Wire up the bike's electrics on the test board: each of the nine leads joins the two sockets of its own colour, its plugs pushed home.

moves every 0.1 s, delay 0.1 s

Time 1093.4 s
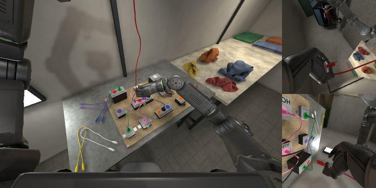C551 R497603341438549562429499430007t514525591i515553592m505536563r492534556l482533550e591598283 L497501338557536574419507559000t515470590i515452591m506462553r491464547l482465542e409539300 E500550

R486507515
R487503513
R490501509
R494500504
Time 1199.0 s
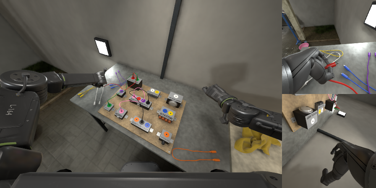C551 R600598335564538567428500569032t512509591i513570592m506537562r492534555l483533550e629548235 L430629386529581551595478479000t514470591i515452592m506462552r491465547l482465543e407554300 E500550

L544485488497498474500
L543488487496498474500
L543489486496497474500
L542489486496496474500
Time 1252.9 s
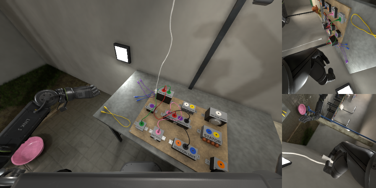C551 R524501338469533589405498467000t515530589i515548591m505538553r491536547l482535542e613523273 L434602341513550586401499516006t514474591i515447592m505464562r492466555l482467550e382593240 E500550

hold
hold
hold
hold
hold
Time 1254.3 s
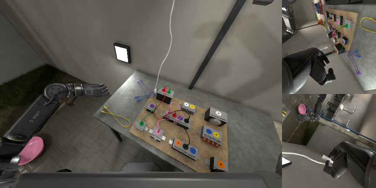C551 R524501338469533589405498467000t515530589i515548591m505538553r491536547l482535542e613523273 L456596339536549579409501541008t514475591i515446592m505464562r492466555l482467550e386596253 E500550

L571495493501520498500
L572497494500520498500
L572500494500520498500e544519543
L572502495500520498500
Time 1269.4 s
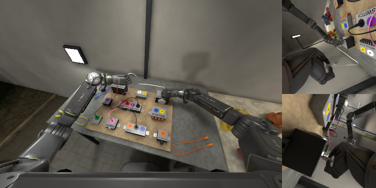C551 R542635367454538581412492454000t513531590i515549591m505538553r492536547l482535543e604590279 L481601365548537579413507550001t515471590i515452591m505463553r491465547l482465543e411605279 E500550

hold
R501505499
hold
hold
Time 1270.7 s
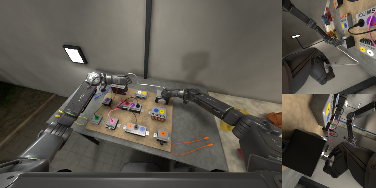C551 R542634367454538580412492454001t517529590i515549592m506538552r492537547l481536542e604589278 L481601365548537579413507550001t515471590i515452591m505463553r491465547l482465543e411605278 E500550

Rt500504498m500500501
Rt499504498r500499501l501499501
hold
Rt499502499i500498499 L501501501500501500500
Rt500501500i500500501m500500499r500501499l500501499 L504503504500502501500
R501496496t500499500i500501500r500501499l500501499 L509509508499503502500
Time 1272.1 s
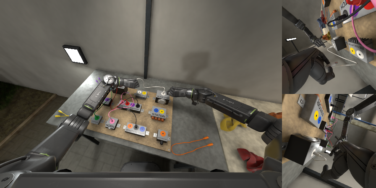C551 R555622360472544585404495471027t514512592i513566592m505537559r492534551l482533547e619575266 L495624377552543574418502557001t515471590i515452591m505463553r491465547l482465543e430604290 E500550

R530482496496517496500m500499503l501500501e513474486 L511530508499502503500
R522487497496514497500t500499500 L506523504
R514491498497511498500r500500501l500500501 L502518501
R507494498498507498500l500500502 L500512500
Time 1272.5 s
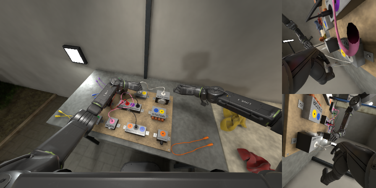C551 R566617359490549587401499489031t513509591i513570591m506536562r492534555l482533548e623567261 L498634380553545572419500559001t515471590i515452591m505463553r491465547l482465543e437602293 E500550

R502496499
L499502499
R500499499l500500501
hold
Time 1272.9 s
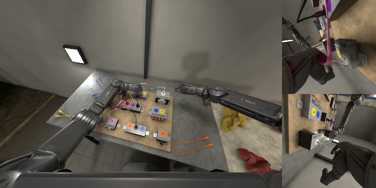C551 R567616359495550586400500494032t513509591i513570591m506536562r492534555l482533550e623565261 L499637380552545572419500558001t515471590i515452591m505463553r491465547l482465543e438602293 E500550

hold
L500502498
L500506499499500501500
L501509499
L501510499498499502500
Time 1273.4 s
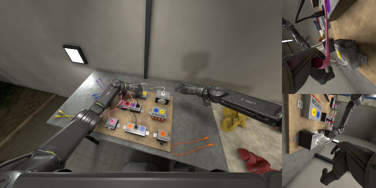C551 R567616359495550586400500494032t513509591i513570591m506536562r492534555l482533550e623565261 L499638380552546572419500558001t515471590i515452591m505463553r491465547l482465543e439602293 E500550

L501509498
L499508498
hold
hold
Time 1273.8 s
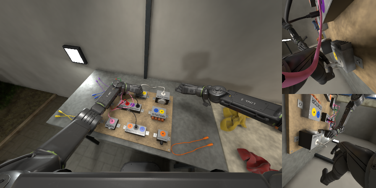C551 R567616359494550586400500494032t513509591i513570591m506536562r492534555l482533550e623565261 L499641380551547572418500558001t515471590i515452591m505463553r491465547l482465543e440602293 E500550

hold
hold
L500500499
hold
L499502498
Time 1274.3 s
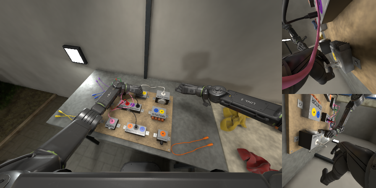C551 R567616359494550586400500494032t513509591i513570591m506536562r492534555l482533550e623565261 L499642380551548572418500558001t515471590i515452591m505463553r491465547l482465543e441602293 E500550

L499503498
L498504498
L497502498
L496502498
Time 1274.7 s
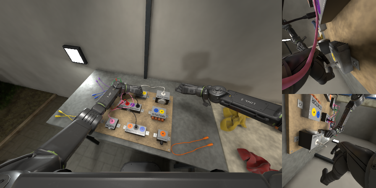C551 R567616359494550586400500494032t513509591i513570591m506536562r492534555l482533550e623565261 L499643380551547572418500558001t515471590i515452591m505463553r491465547l482465543e441602294 E500550

L496502498
L496504499
L497505499
L498505499
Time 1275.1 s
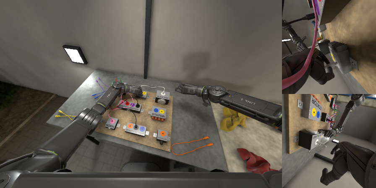C551 R567616359494550586400500494032t513509591i513570591m506536562r492534555l482533550e623565261 L498643380551547572418500558000t514470589i515452591m505463553r491465547l482465543e441602294 E500550

hold
hold
hold
hold
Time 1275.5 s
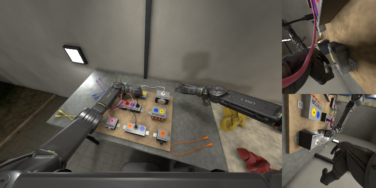C551 R567616359494550586400500494032t513509591i513570591m506536562r492534555l482533550e623565262 L498644380551547572418500558000t514470589i515452591m505463553r491465547l482465543e441602294 E500550

Lt504483490i504517488r500499500
L497504499t505478485i506521482
L496505499t505477484i506522481
L496507500t505476484i506523481
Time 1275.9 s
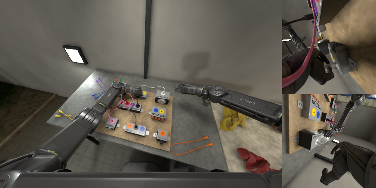C551 R567616359494550586400500494032t513509591i513570591m506536562r492534555l482533550e623565262 L498644380551547572418500558000t514470589i515452591m505463553r491464547l482465543e441602295 E500550

L496508500
L496509500
hold
hold
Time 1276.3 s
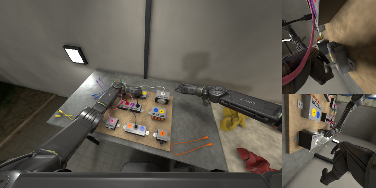C551 R567616359494550586400500494032t513509591i513570591m506536562r492534555l482533550e623565262 L498645381551547572418500558000t512469589i515452591m505463553r491464547l482465543e442601296 E500550

hold
hold
L496507500
L495508500
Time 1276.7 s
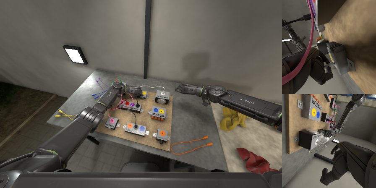C551 R567616359494550586400500494032t513509591i513570591m506536562r492534555l482533550e623565263 L498645381551547572418500558000t512469589i515451591m505463553r491464547l482465543e442601296 E500550

L495509500
L495510499
L496509500
L496508499
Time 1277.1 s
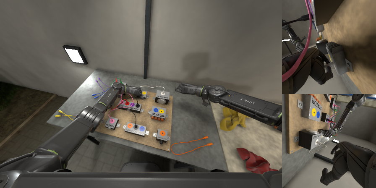C551 R567616359494550586400500494032t513509591i513570591m506536562r492534555l482533550e623565262 L498646381551547572418500558000t512468589i515451591m505463553r491464547l482465543e443600296 E500550

hold
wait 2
L498503499t506481487i505522484m500499499
L499499499t505485491i504519488r500500499
L499497499t504489495i503515492
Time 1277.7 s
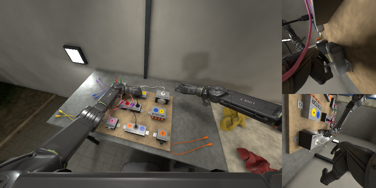C551 R567616359494550586400500494032t513509591i513570591m506536562r492534555l482533550e623565262 L498646381551547572418500558000t512468589i515451591m505462553r491464547l482465543e443601296 E500550

L499496499t503493497i502511495
L499495499t503494498i502510496
L499494499t502495498i502508497
Lt501495498i501507497
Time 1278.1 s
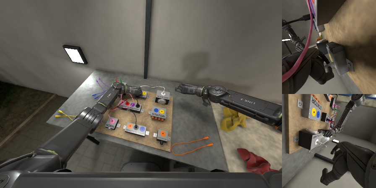C551 R567616359494550586400500494032t513509591i513570591m506536562r492534555l482533550e623565261 L498645380551548572418500558001t514470590i516451592m505462552r491464546l482465542e441601294 E500550

Lt500496498
Lt499496498i500506497
Lm500501501r500500501
Lt499497498l500500501
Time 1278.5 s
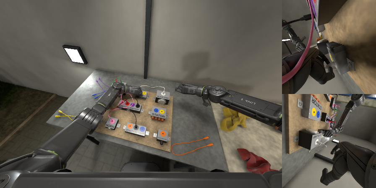C551 R567616358494550586400500494032t513509591i513570591m506536562r492534555l482533550e623565261 L498645380551548572418500558001t515471590i515451592m505462553r491464547l482465542e441602294 E500550

Lm500501502
Lt499498499i500503499m500500501
L499498499t500499500i500500501m500499499r500500499l500500499
L497496497t500501500i500499500
L494490492t500502500i500498500
L489481487500499500500t500502500i500498499
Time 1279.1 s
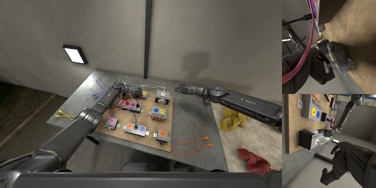C551 R567616358494550586400500494032t513509591i513570591m506536562r492534555l482533550e623565261 L498644380551547572418500558004t515472591i515450593m505462552r492464547l481465542e440602293 E500550

L483471482500498500500t500503500i500497499
L477462479500496499500t499508501i499492499m500501504r500500501l500500501
L472455476500494499500t498513500i498487499m500501505r500502505l501502504e455509475
L467453474500493499500t498516501i498484500m500500505r500501504l501501503e453505474
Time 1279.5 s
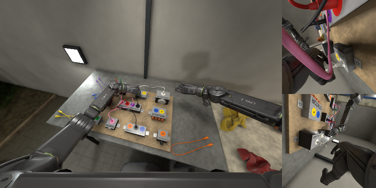C551 R567616358494550586400500494032t513509591i513570591m506536562r492534555l482533550e623565261 L493634375548548574416500555012t514478591i515444592m505462554r492464547l481465543e426606286 E500550

L462453472499492500500m500500505r500501506l501501505e452501473
L458456471499492500500t499506500m500500504
L454459470499492500500m500501504r500501504
L452463469500492500500r500500502l500500501
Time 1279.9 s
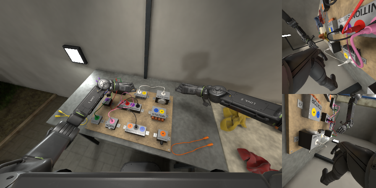C551 R567615359494550586400500494032t513509591i513570591m506536562r492534555l482533550e623565261 L480619366541548577412500547032t512491592i513430592m505463560r492466553l482467548e410606277 E500550

L450467469500491499500l500500501
L448471468500491499500r500500501l500500501
L446474468499490500500
L445478468499490500500
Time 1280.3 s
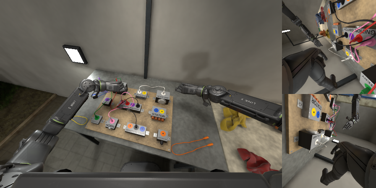C551 R568615359494550586400500494032t513509591i513570591m506536562r492534555l482533550e624565261 L464609356533548581407500537032t512491591i513430592m505463562r492466555l482467549e395601264 E500550

L444481468499489500500
L447485469500489500500
L451488471500489500500e471474454
L460492476500490500500
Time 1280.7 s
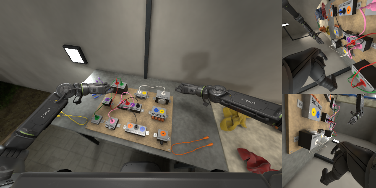C551 R568615359494550586400500494032t513509591i513570591m506536562r492534555l482533550e624565261 L446603346523549584403500526032t512491591i513430592m505463562r492466556l482467549e383592249 E500550

L470495482499491500500
L481497489
L490498494500496501500
hold
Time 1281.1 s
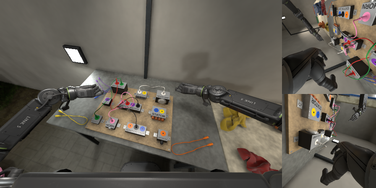C551 R568615359494550586400500494032t513509591i513570591m506536562r492534555l482533550e624565262 L436601341515550585401501517032t512491591i513430592m505463562r492466556l482467549e379587241 E500550

hold
L499499499500500500500
hold
hold
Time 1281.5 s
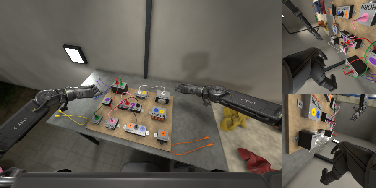C551 R568615359495550586400500494032t513509591i513570591m506536562r492534555l482533550e624565261 L436601341514550586401500516032t512491591i513430592m505463562r492466556l482467549e379587241 E500550

hold
B501505502
B502514506
B503525511
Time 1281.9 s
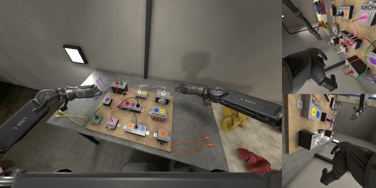C551 R567615359494550586400500494032t513509591i513570591m506536562r492534555l482533550e621565262 L435601341514550586401500516032t512491591i513430592m505463562r492466556l482467549e376587241 E500550

B504535515
B505544518
R496498499 B506552522
B507558525
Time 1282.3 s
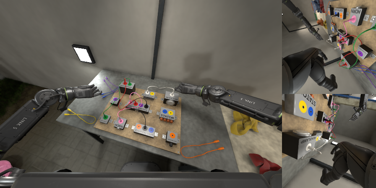C551 R567615359494550586400500494032t513509591i513570591m506536562r492534555l482533550e619565263 L435601341514550586401500516032t512491591i513430592m505463562r492466556l482467549e375587240 E500550

B507562527
B507566528
B508568529
B508568529
